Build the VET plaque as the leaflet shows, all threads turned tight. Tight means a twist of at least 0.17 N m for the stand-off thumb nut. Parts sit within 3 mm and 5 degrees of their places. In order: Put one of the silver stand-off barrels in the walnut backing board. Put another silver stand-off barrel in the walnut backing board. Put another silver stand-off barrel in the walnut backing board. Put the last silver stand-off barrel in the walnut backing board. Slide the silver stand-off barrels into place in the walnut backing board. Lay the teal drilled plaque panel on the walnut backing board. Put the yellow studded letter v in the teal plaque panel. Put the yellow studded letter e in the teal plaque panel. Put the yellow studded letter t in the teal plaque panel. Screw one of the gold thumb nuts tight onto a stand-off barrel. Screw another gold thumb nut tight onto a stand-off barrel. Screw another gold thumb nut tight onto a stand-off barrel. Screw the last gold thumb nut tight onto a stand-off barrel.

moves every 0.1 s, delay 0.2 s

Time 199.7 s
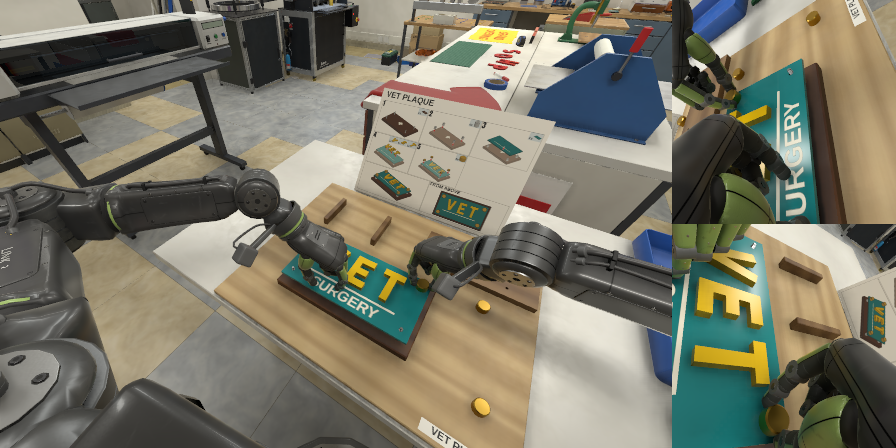C544 R546614329500600500454500589003t504534625i528559626m507545575r490541567l478540561e619558263 L498613330502600501402502522021t515478624i515429626m506457574r490460566l479461559e402563319

Rt511507498i494492497
Rt510508497i495491497
Rt508509497 Li501506500
Rt504499500i497500500
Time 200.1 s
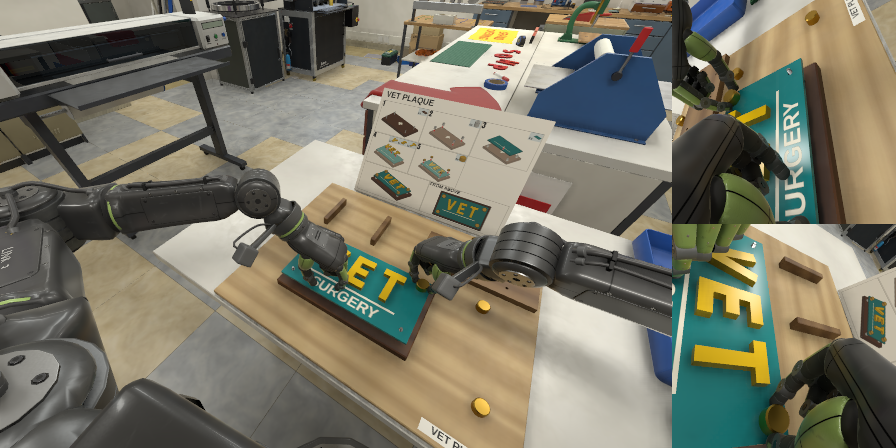C544 R546614329500600500454500589009t511530625i520563626m507545575r490541567l478540561e619558263 L498613330501600501403501522021t515478624i515428625m506457574r490460566l479461559e402563319

Rt502497500i498503500 Lt501496500
Rt502495500i499505500 Li500506499
Rt499496500i501503500
Rt492499500i507501500
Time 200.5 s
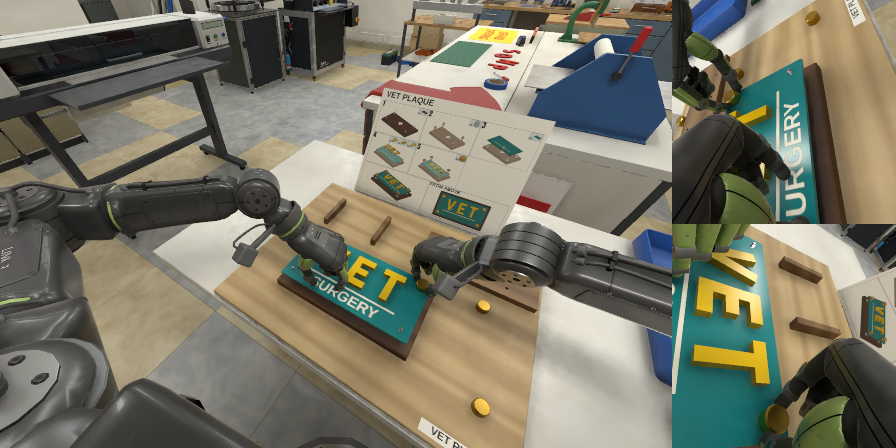C544 R546614329500600500454500589012t516528625i515565626m507545575r490541567l478540561e619558263 L498613330502600501403501522021t515478624i515429626m506457574r490460566l479461559e402563319

Rt486504500i513497500
Rt484507500i514493500 Lt502495500i501507499
Rt490508500i509492500
Rt499509500i501491499
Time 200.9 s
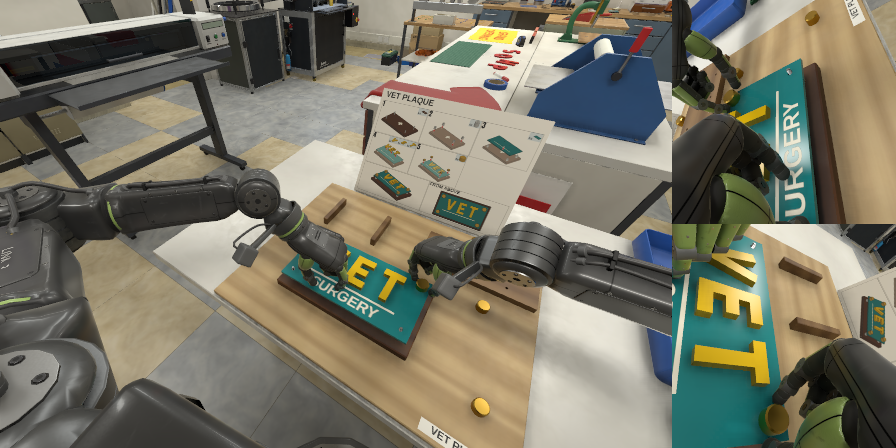C544 R546614329500600500455500589016t509526625i522567626m507545575r490541567l478540561e619558263 L498613330501600501403501522021t514478624i515429625m506457574r490460566l479461559e402563319

Rt506511499i495490498
Rt509510499i494490497
Rt508505500i495493498 Li500503500
Rt509504499
